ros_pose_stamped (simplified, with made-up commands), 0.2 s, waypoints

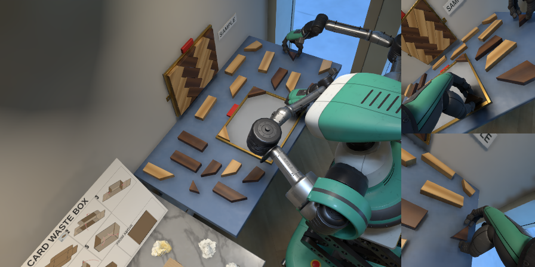R 563 -514 826, 0 -1 -100, 99 -14 0, 42, tips 15 18 124, 24 75 125, 7 75 125, -10 40 66, -22 39 60. L 393 -216 835, 1 0 -100, -100 -3 -1, 17, tips 15 -32 124, 24 -64 125, 6 -63 125, -10 -43 56, -22 -42 51. Base. Camera 62 665 1990, 43 -41 -81, -81 -57 -14
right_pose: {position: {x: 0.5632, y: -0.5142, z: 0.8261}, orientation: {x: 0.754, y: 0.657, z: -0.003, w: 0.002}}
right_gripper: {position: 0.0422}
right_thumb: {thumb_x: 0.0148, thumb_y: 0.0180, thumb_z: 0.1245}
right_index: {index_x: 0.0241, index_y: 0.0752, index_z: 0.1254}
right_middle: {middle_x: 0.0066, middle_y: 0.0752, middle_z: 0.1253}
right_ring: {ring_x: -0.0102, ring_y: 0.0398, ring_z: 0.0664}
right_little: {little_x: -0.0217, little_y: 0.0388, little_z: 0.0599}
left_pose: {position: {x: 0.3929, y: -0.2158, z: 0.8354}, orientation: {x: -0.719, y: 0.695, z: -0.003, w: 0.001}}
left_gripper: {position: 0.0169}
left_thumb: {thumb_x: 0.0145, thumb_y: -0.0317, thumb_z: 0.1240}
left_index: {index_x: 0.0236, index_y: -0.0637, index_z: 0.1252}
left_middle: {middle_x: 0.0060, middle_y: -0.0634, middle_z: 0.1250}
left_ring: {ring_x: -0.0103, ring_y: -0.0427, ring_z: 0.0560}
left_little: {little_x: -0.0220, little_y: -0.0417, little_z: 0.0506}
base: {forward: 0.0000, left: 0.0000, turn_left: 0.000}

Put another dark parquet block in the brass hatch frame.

right_pose: {position: {x: 0.5634, y: -0.5143, z: 0.8265}, orientation: {x: 0.754, y: 0.657, z: -0.003, w: 0.002}}
right_gripper: {position: 0.0424}
right_thumb: {thumb_x: 0.0150, thumb_y: 0.0186, thumb_z: 0.1245}
right_index: {index_x: 0.0241, index_y: 0.0746, index_z: 0.1253}
right_middle: {middle_x: 0.0066, middle_y: 0.0751, middle_z: 0.1253}
right_ring: {ring_x: -0.0102, ring_y: 0.0397, ring_z: 0.0664}
right_little: {little_x: -0.0213, little_y: 0.0393, little_z: 0.0595}
left_pose: {position: {x: 0.3918, y: -0.2177, z: 0.8320}, orientation: {x: -0.719, y: 0.695, z: -0.003, w: 0.001}}
left_gripper: {position: 0.0014}
left_thumb: {thumb_x: 0.0149, thumb_y: -0.0451, thumb_z: 0.1199}
left_index: {index_x: 0.0222, index_y: -0.0566, index_z: 0.1231}
left_middle: {middle_x: 0.0054, middle_y: -0.0561, middle_z: 0.1224}
left_ring: {ring_x: -0.0106, ring_y: -0.0421, ring_z: 0.0558}
left_little: {little_x: -0.0216, little_y: -0.0417, little_z: 0.0505}
base: {forward: 0.0000, left: -0.0001, turn_left: 0.000}
